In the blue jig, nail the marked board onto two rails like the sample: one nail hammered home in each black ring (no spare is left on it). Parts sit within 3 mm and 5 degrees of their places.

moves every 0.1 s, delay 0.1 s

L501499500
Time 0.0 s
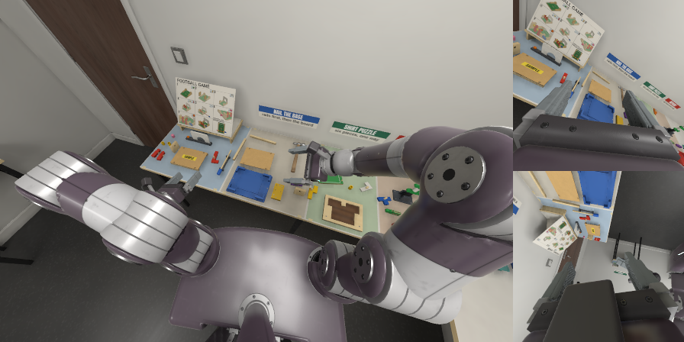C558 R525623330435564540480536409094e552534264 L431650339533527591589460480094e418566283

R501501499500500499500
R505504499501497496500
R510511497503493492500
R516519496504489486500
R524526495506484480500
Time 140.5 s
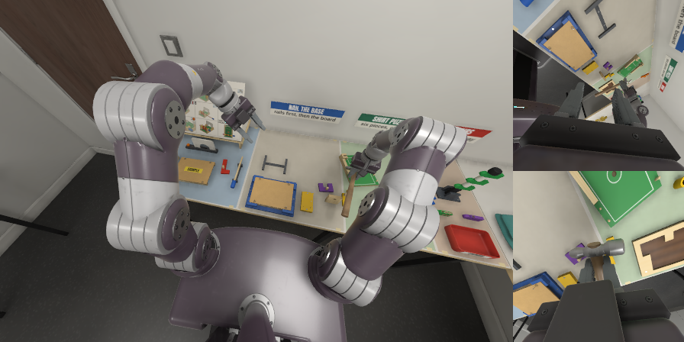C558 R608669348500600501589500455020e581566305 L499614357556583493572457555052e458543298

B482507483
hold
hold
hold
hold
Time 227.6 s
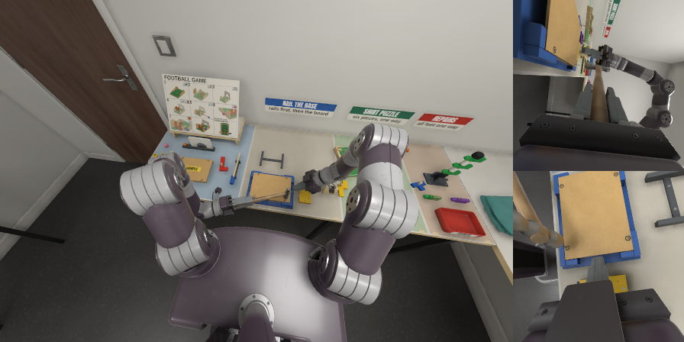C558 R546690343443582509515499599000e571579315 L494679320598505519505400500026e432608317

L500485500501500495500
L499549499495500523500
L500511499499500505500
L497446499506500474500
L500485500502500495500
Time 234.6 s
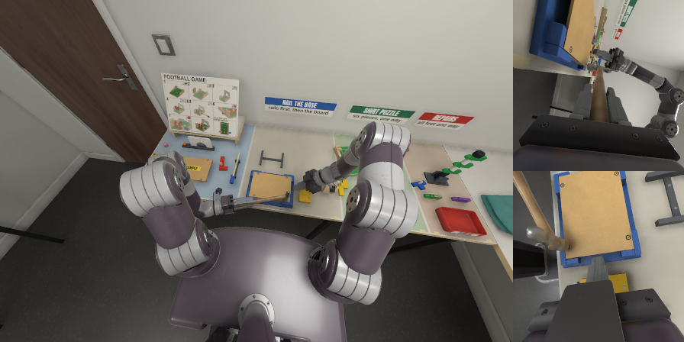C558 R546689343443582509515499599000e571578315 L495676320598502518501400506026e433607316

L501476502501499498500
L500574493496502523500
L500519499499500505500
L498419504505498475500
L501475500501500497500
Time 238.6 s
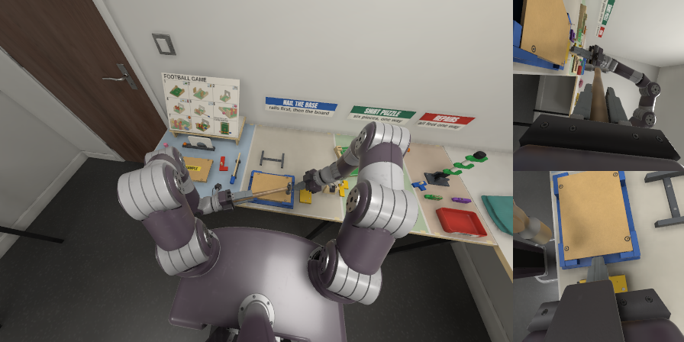C558 R546689343443582509515499599000e571578315 L494667322598496519495400505026e434601317

L500520499498500505500
L497419505505498476500
L501475501502500498500
L499573491496502522500
L500520498498500505500
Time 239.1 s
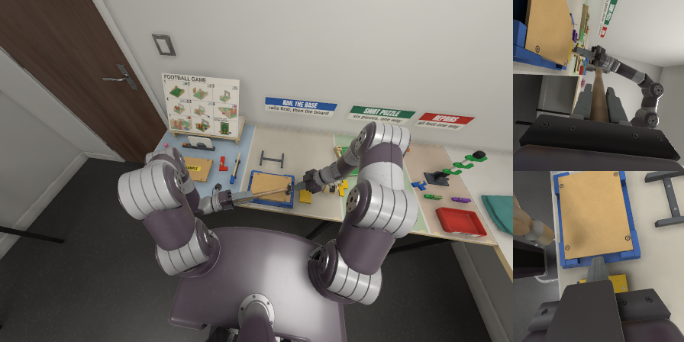C558 R545689343443582509515499599000e570578315 L494679321598508518507401507027e433606317

L498420505504498476500
L502475501501500497500
L500572492496502522500
Re500500499 L500518498499500505500e501508497
L497419505505498476500
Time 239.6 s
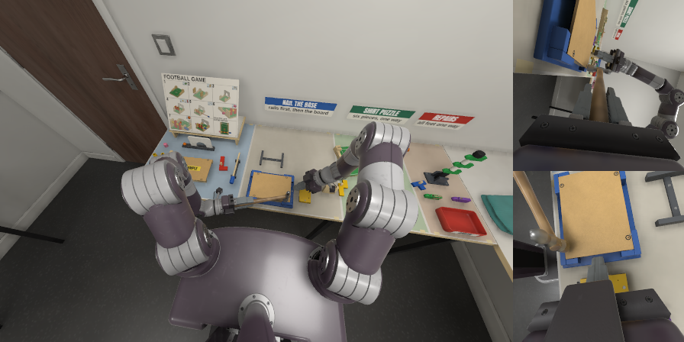C558 R546690343443582509515499599000e571578315 L495678321598503519502400507026e434608316

L501475501501500497500
L500574492495502522500
L500517498499500504500
L498418504505498475500
L501475500501500497500
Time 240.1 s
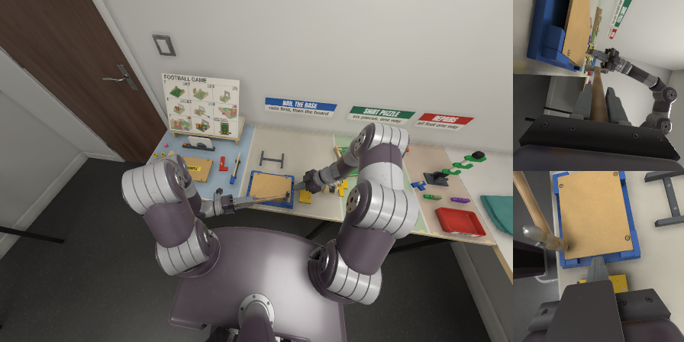C558 R546690343443582509515500599000e571579314 L495666322598494520493400505026e435601315

L499573492496502522500
L500519498499500505500
L497407505505498472500
L496401505505498474500
L497453498503500485500
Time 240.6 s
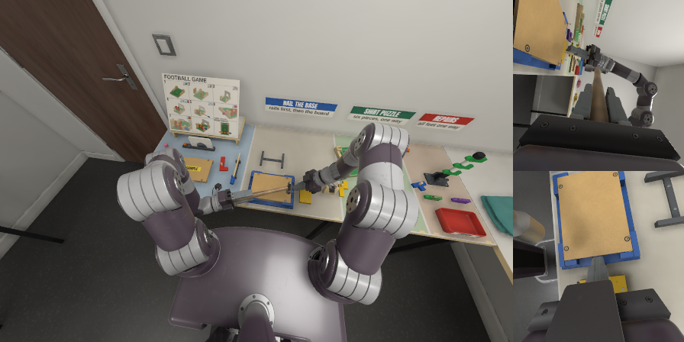C558 R546690343443582509515499599000e571579315 L494656322597483520482402503026e435597315

hold
hold
hold
hold
hold
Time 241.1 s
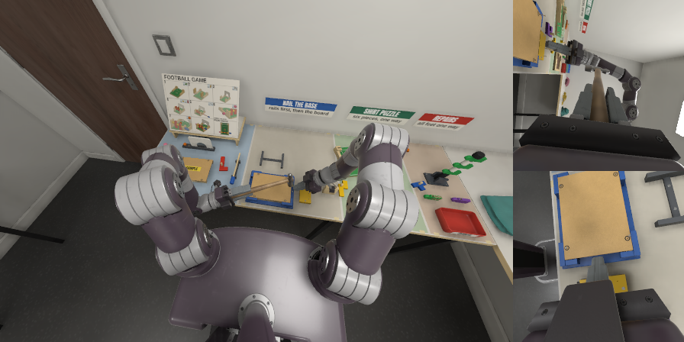C558 R546690343443582509515499599000e571579315 L493653322596480520479402503026e435596315

hold
L499498501500500498500
L500512502498500502500
L504575498494501522500
L502618493492502536500
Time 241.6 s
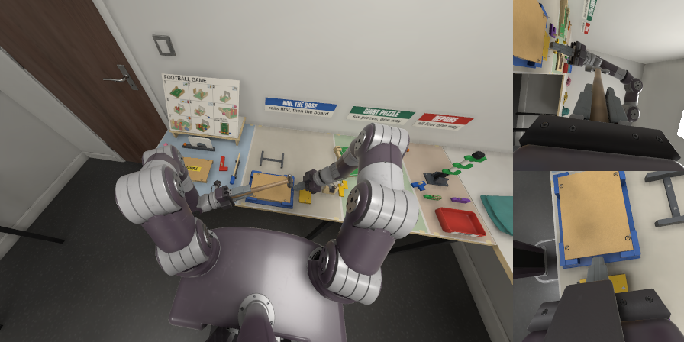C558 R546690343443582509515499599000e571579315 L494666323598493519492401507026e434601316

L501527498498500508500
L498420503505498476490
L501477500502499496490
L500574491496502524490
L500520497498501506500
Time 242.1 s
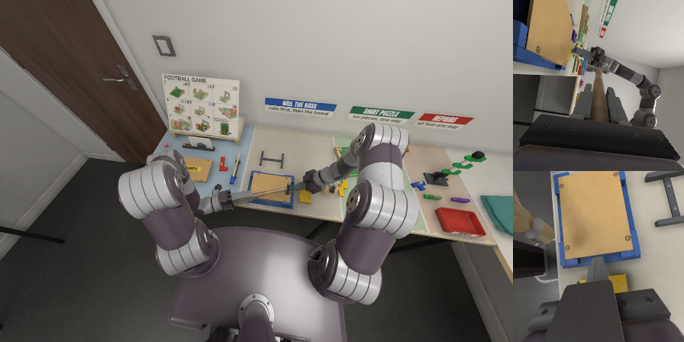C558 R545690343443582509515499599000e570579315 L494680322598508518507401509027e434608317

L497420506504498476500
L501475503501499497500
L500573491496502522500
L500518498499500505500
L498418505505498475500
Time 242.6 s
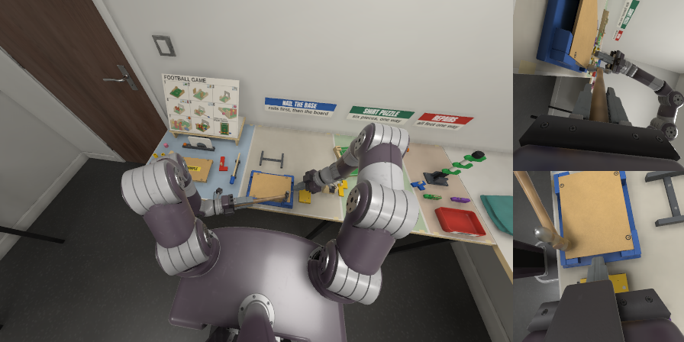C558 R546690343443582509515499599000e571579315 L494678321598503519501400509026e434609316

L501475501501500497500
L500573490496503522500
L500519498499500505500
L497420507505497476500
L501477501501500498500
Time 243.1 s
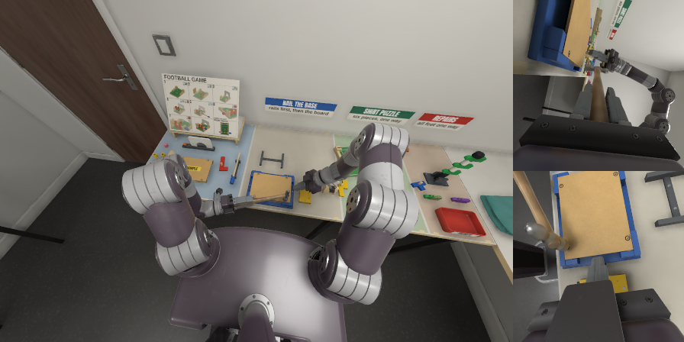C558 R546690343443582509515500599000e571579314 L494667323598494521493400507026e435601315

L500573490495503522500
L500517498498500504500
L498417507505497475500
L501477501502500498500
L500572490496503522500
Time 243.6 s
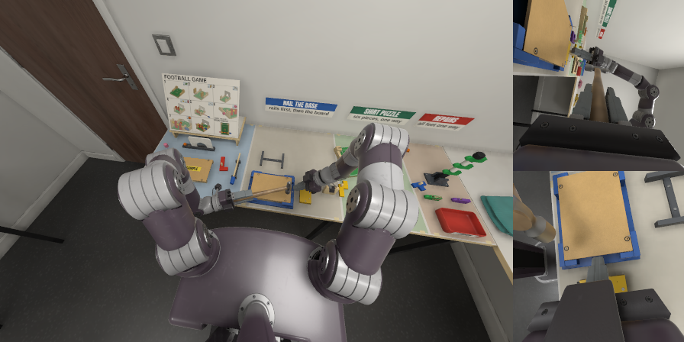C558 R546690343443582509515499599000e571579315 L494668323598496519495400506026e434602316

L500519498498500505500
L496406507505497471500
L496400506506498474500
L497454498503500485500
hold
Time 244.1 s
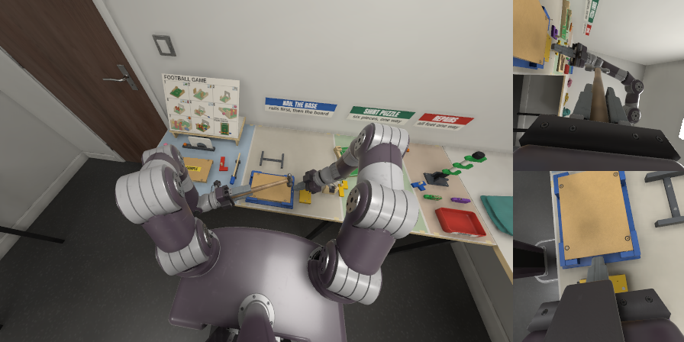C558 R546690343443582509515499599000e570579315 L493654324596480520479402504026e434597316

hold
hold
L500498498501500499500
hold
hold
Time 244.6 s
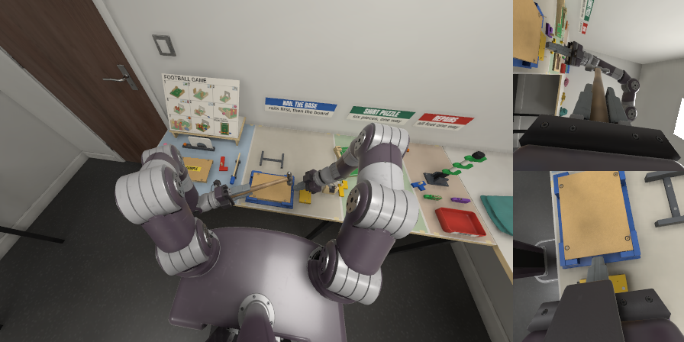C558 R546690343443582509515499599000e571579315 L493654323596480520479402504026e435597315

L499499499
L499514498500500503500
L503576493496502522500
L501619489492503536500
L501528497498500508500
L499420504505498476490
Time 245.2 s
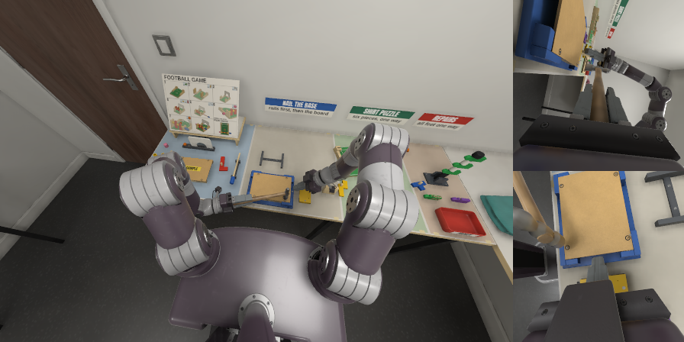C558 R546690343443582509515499599000e571579315 L493683321598508518506401509030e433609316

L501478501501499497490
L500577491495502526490
Re500500499 L500519497498501506490e501506497
L498419506504498476500
L501478502501500499500
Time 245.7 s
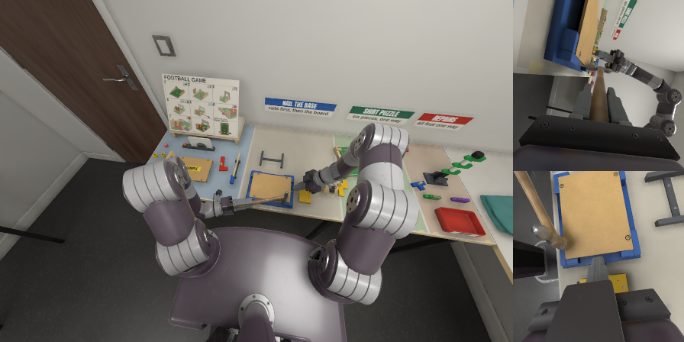C558 R546691343443582509515500599000e571579314 L494674321598498519497400508026e434603314

L500575490496503523500
L500516498499500504500
L497420507505497476490
L501478502501499497490
L500574491495502525490
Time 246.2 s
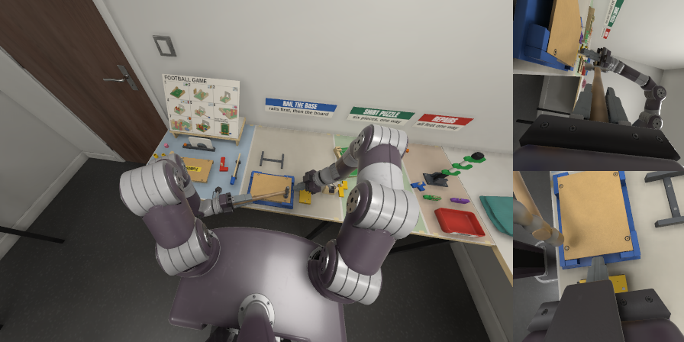C558 R546691343443582509515500599000e571580314 L493665323597490520488401505026e434605315

L500518496498501506500
L498419506505498476490
L501478500501500497490
L500574491495502525490
L500519497498501506500
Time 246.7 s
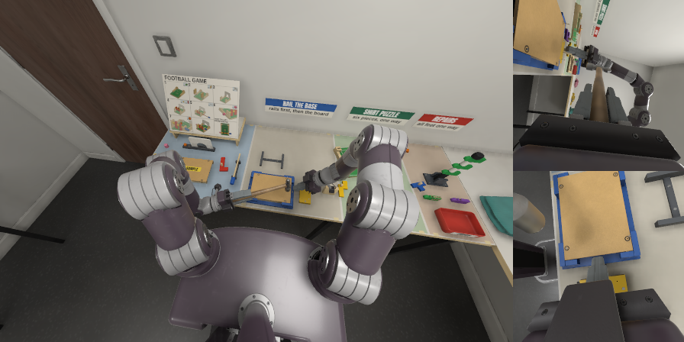C558 R546691343443582509515499599000e570580315 L493676321598501519500400508026e433609316

L498420506505498476500
R500499499 L501476501501500498500
L500572491496502522500
L500517498499500504500
L497420506505498476500
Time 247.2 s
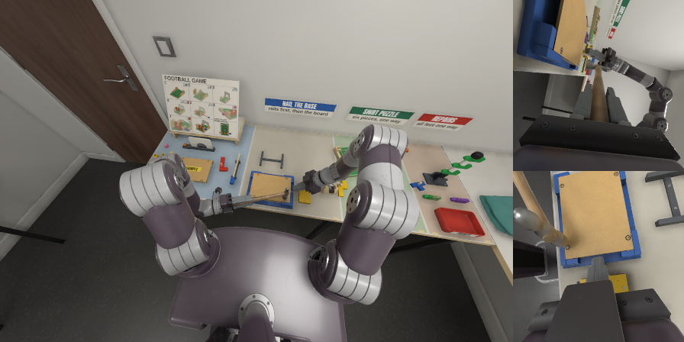C558 R546691343443582509515499599000e570580315 L493683321598506518504400508027e433611316

L501476502501500498500
L500573491496502522500
L500518497499500504500
L498419505504498476500
L501475502501500498500
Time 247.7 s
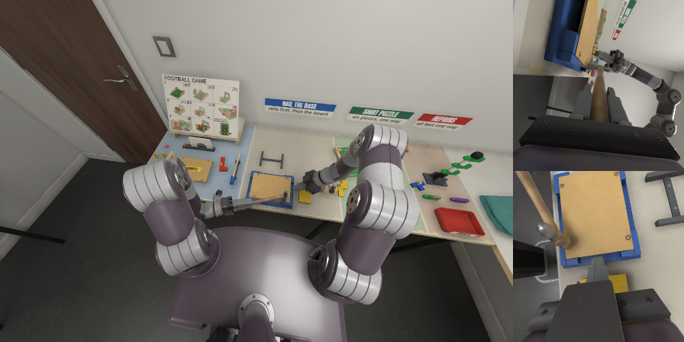C558 R546691343443582509515500599000e571580314 L494674322598499520498400508026e434603315

L500573490496503522500
L500517498499500504500
L497408507505497472500
Re500500499 L496400506506498474500e506455493
L497453498
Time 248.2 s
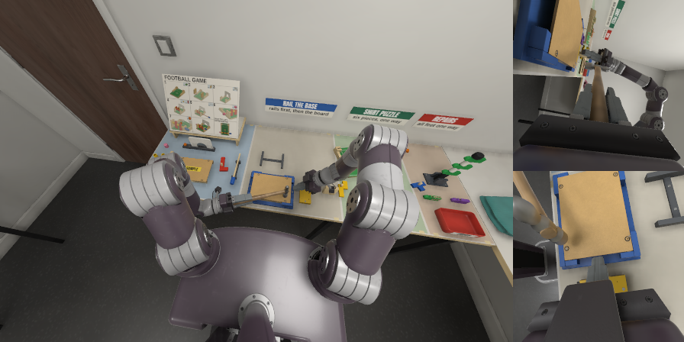C558 R546691343443582509515500599000e571580314 L493660323597487521485401505026e435599314

hold
L499495500500500497500
L499495499
hold
L501498501
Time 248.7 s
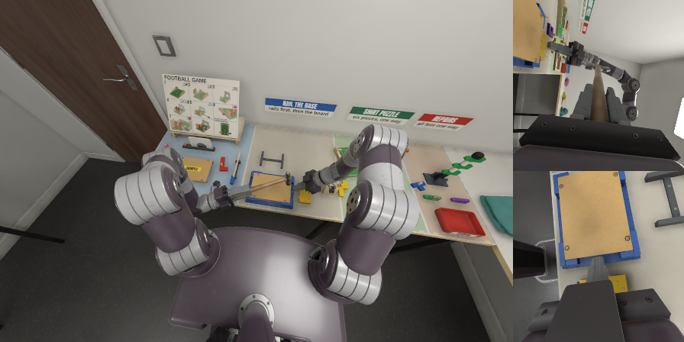C558 R546691343443582509515499599000e571580314 L492655323596480520479402504026e434598313

L504503514502500499500
L506508529503500500500
L508512536503500501500
L508512537503500501500
L507510537503499500500
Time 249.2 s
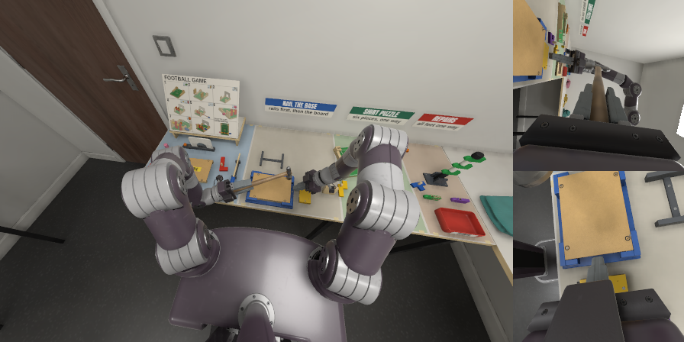C558 R546691343443582509515499599000e571579314 L495659335596481519480402501026e440603320

L507509536504499500500
L505507528
L504505518502500500500
L502502509
hold
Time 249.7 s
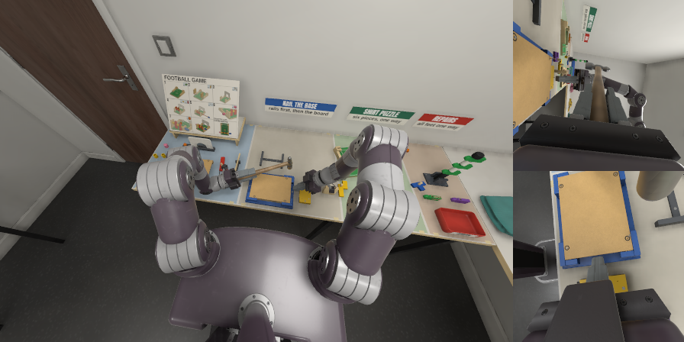C558 R546691343443582509515499599000e571579314 L498664350597482518482402496026e444608324

L500499500
hold
hold
hold
L500502500499500498500
L500506501497500498500
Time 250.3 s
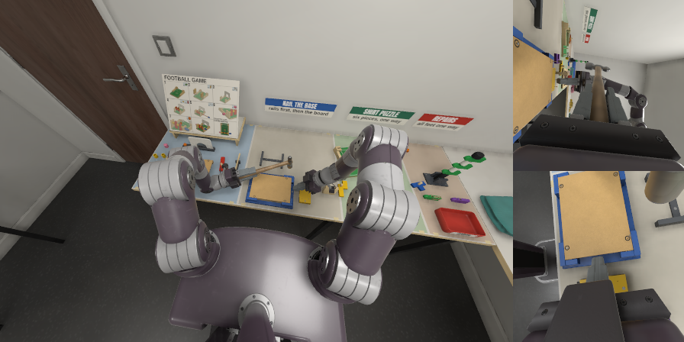C558 R546691343443582509515499599000e571579314 L498665350597482519482402497026e444609325

L500505500
L500505501499499501500
L503528500498500513500
L503544498496501521500
L501510499499500504500
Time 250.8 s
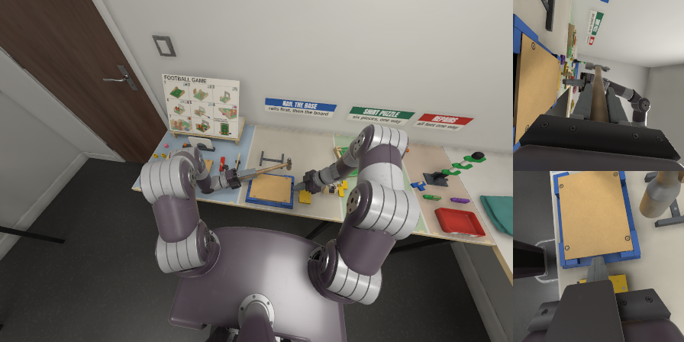C558 R546691343443582509515499599000e571579314 L499675351598496519495400502026e444610325

L498468500503499484500
L500491498501500495500
L501530497497501514500
L500507499500500503500
L498465501504499483500
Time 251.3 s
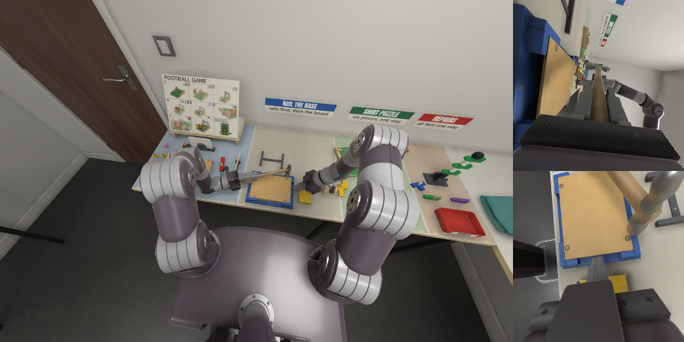C558 R546691343443582509515499599000e571579314 L499679351598502519502400503026e444610325

L500489499501500495500
L501529497497501514500
L500507499500500503500
L498466500504499483500
L500490499501500495500
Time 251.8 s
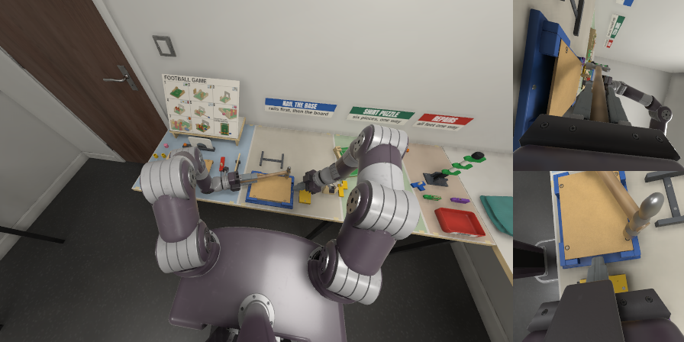C558 R546691343443582509515499599000e571579314 L499675351598495519495400502026e444610325

L501530497497501514500
L500507499500500503500
L498468501504499484500
L500489499501500495500
L501529497497501514500
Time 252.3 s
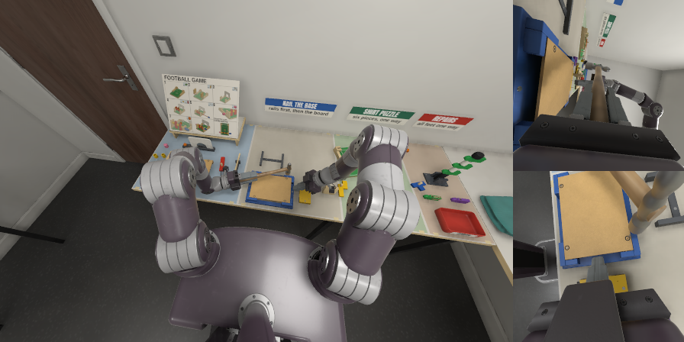C558 R546691343443582509515499599000e571579314 L499672351598490520489401500026e444610325

L500507499499500503500
L498468501504499484500
L499491499501500496500
L501530497497501514500
L500505499500500502500
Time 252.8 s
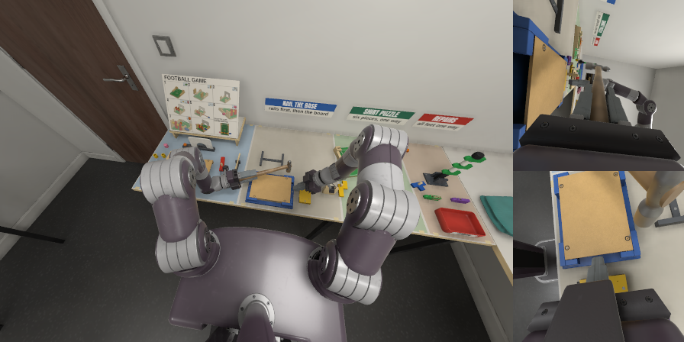C558 R546691343443582509515499599000e571579314 L499677351598499519498400503026e444610325

L499466500504499483500
L500490499501500496500
L501529497497501514500
L500507499499500503500
L498468501504499484500
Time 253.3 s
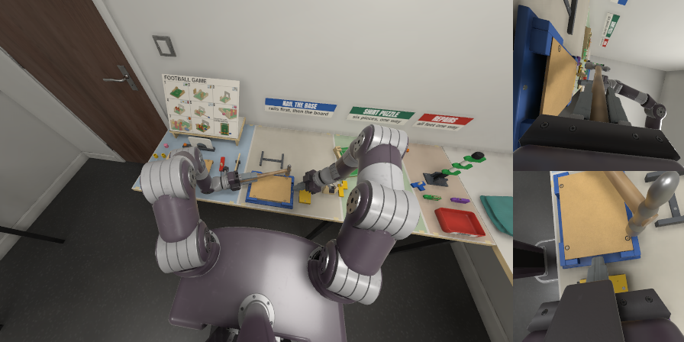C558 R546691343443582509515499599000e571580314 L499679351598503519502400503026e444611326

L500490499501500496500
L500527497497501513500
L500507499500500503500
L498462501505499481500
L497459501504499481500
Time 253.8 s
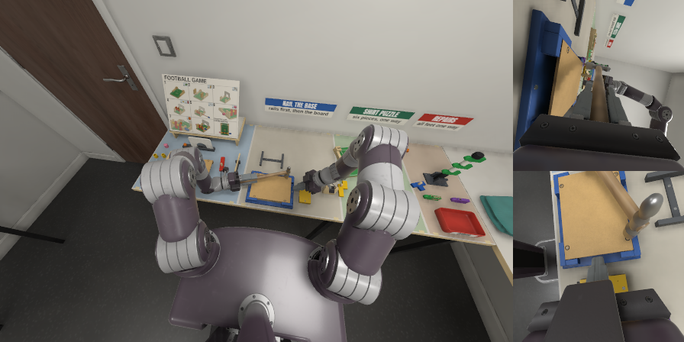C558 R546691343443582509515499599000e571579314 L499676351598497519496400502026e444610325

hold
hold
L500499499
hold
hold
hold
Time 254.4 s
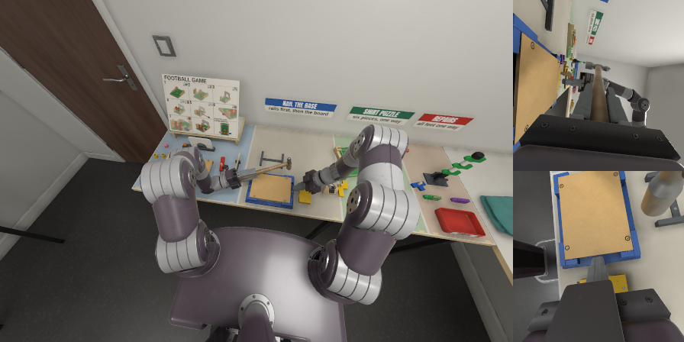C558 R546691343443582509515499599000e571579314 L498669351597485520485401500026e444610325

L499491497502500495500
L498485496503500492500
L499489497
L501501497500501500500
L505536498496501517500
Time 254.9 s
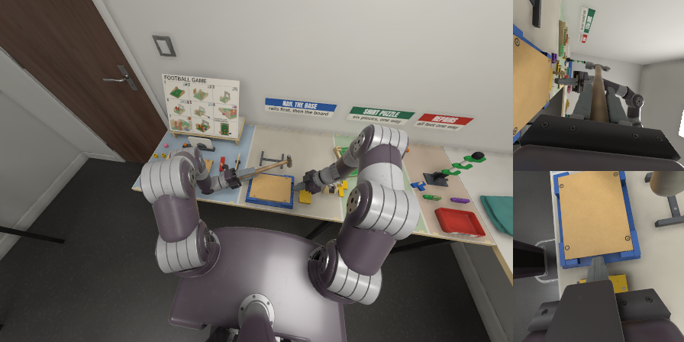C558 R546691343443582509515499599000e571579314 L498666350596480519480402498026e444610325

L504560500494500528500
L501512499499500505500
L498457498505500479500
L500487499502500495500
L500540499496500519500
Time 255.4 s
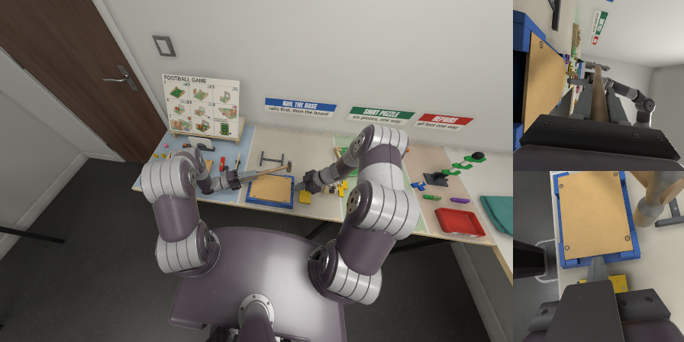C558 R546691343443582509515499599000e571579314 L499672350598491519490400500026e444611325

L500511499499500505500
L498457499505500479500
L500487500501500495500
L500538499496500518500
L500509499499500504500
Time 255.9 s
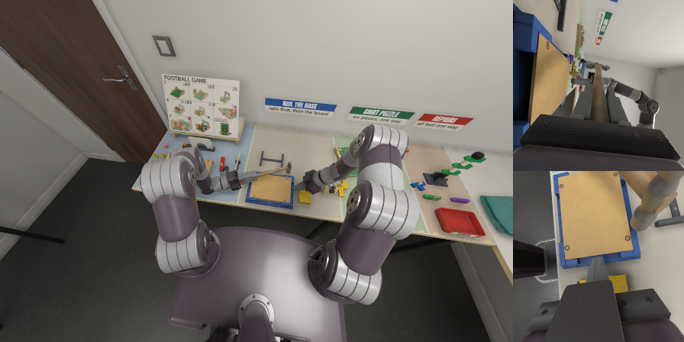C558 R546691343443582509515499599000e571579314 L499680350598504518503400503026e444610326

L498457500505499479500
L500486502502499495500
L501538497496501518500
L500508499499500503500
L496449500506499475500
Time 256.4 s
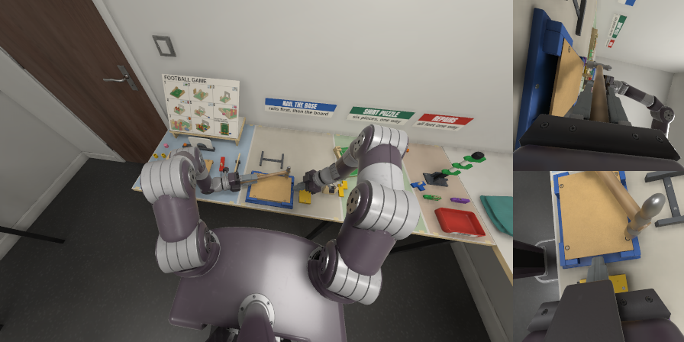C558 R546691343443582509515499599000e571580314 L499679350598500519499400503026e444612326

L495446501506499476500
L497477498
hold
hold
L500497498501500498500
L500497498
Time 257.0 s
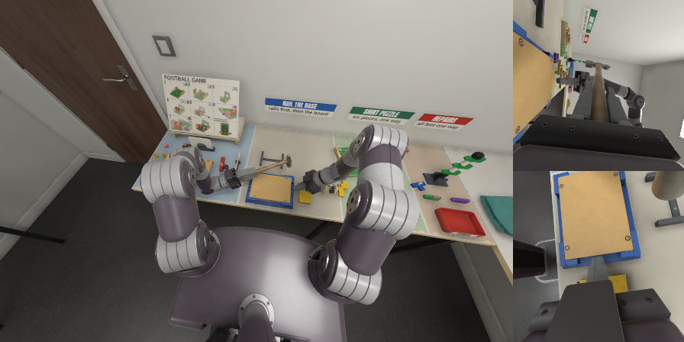C558 R546691343443582509515499599000e571579314 L498666350596480519480402499026e444610325

hold
hold
L500490497501500497500
L500484494502500496500
L500487495
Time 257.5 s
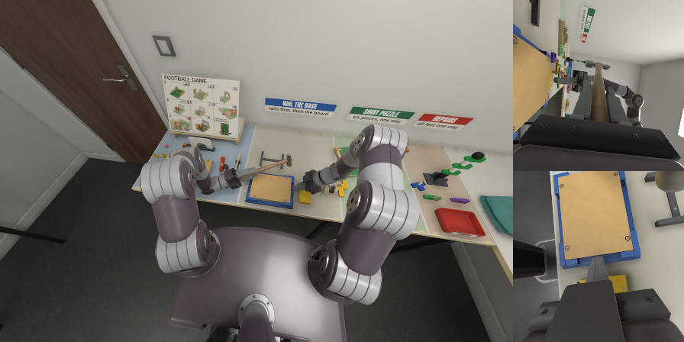C558 R546691343443582509515499599000e571579314 L498663349595477519477403497026e444609325

L501502498500500502500
L506547499495501522500
L504575499492501535500
L501514499499500506500
L497446500506499474500
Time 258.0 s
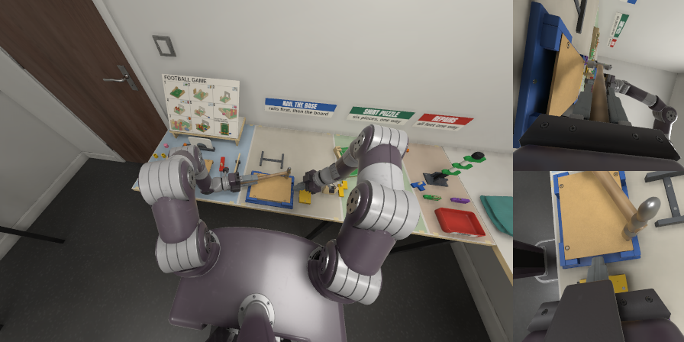C558 R546691343443582509515499599000e571580314 L500677348598501518501400503026e444609325

L500484502502499495500
L500549497495501523500
L500512499499500505500
L497447500506499474500
L500482502502499494500
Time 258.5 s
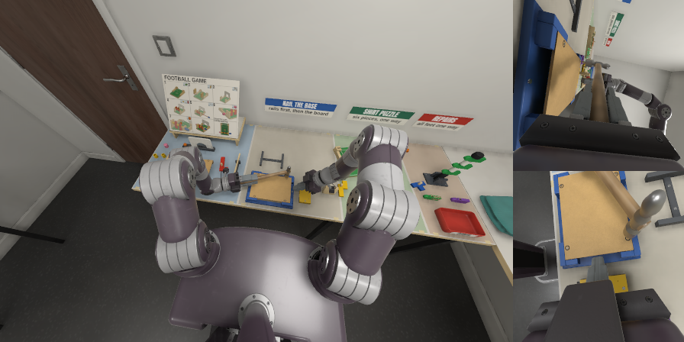C558 R546691343443582509515499599000e571579314 L499670349598490519490401500026e444608325

L500548497495501523500
L501511499499500505500
L497447498506500474500
L500483500502500494500
L499547499495500522500
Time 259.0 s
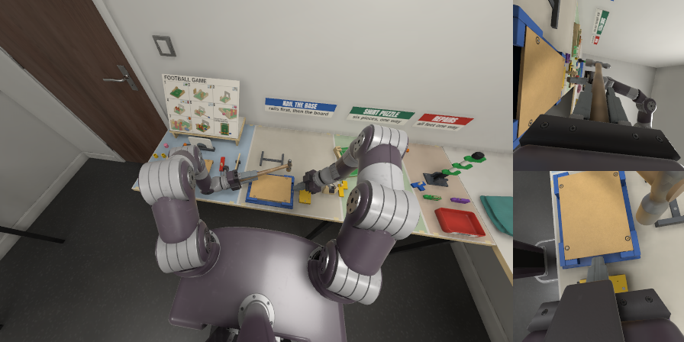C558 R546691343443582509515499599000e571579314 L499671349598492518492400500026e444608325

L501512499499500505500
L497446500507499474500
L500485502502499495500
L500548497495501523500
L501511499499500505500
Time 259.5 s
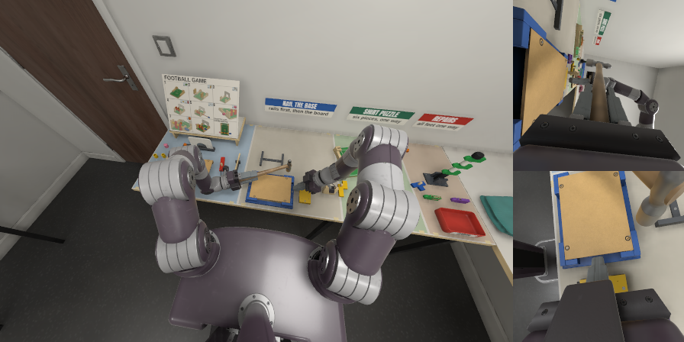C558 R546691343443582509515499599000e571579314 L499679349598506518506400503026e444608325

L496438500507499470500
L494436500507499471500
L495471498504500486500
hold
L499497499
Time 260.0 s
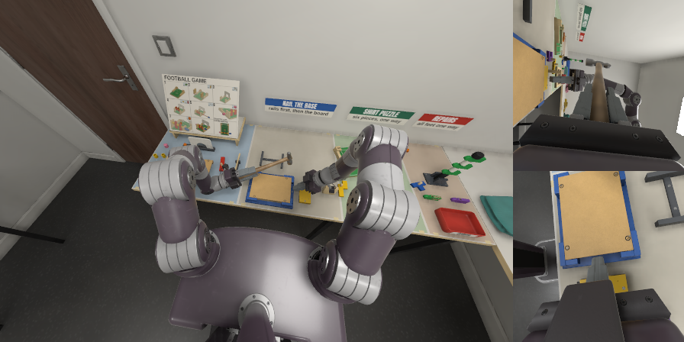C558 R546691343443582509515499599000e571579314 L498661349595476519477403497026e444608325

hold
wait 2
L502482500499500501500
L505479502497500506500
L509548499492501524500
L503608495490502535500
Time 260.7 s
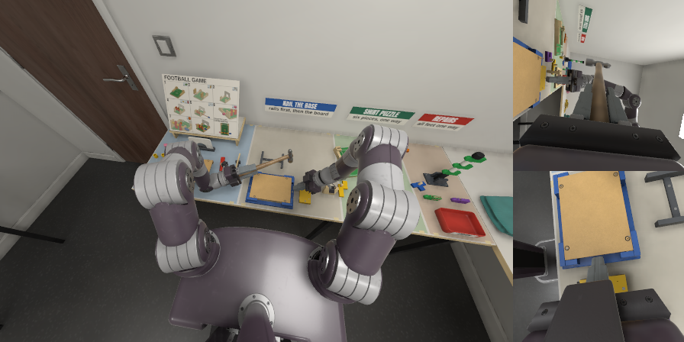C558 R546691343443582509515499599000e570580315 L500665350598494519493400502026e444602325

L500529499498500508500
L497423503507498476500
L501478501502499498500
L500575493494502523500
L501521497498501505500
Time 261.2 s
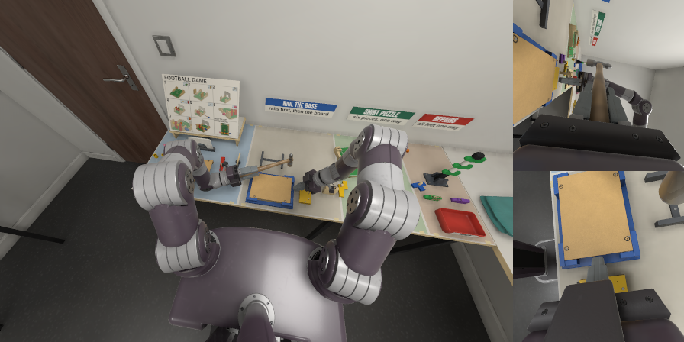C558 R545691343443582509515499599000e570580315 L500673349598502519502400504026e444607326

L498420502506499475490
L500478500501499496490
L498575496494500525490
L500519498499500506500
L498419502507499476500
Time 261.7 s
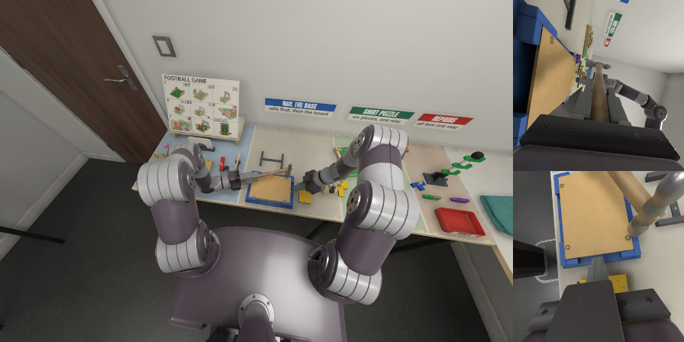C558 R546691343443582509515499599000e570580315 L500680349598506518505400505027e444608326

L501477501502500498500
L499573493494502522500
L500521498498500505500
L498419503506498475500
L500477502502499498500
